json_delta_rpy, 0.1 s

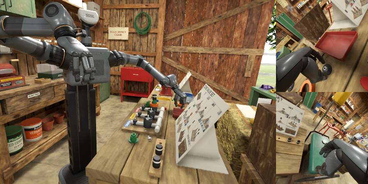R 609 -246 336, 1 0 -100, 99 17 1, 39, tips 17 18 123, 26 75 124, 6 74 124, -13 40 67. L 427 577 32, -1 0 -100, -98 -21 1, 16, tips 17 -24 123, 26 -69 125, 6 -44 75, -13 -40 67. Base. Camera 1122 -435 431, -74 62 -25, 63 77 4

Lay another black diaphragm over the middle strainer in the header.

{"left": {"position": {"x": 0.4, "y": -0.6, "z": -2.3}, "grip": 0.10}}
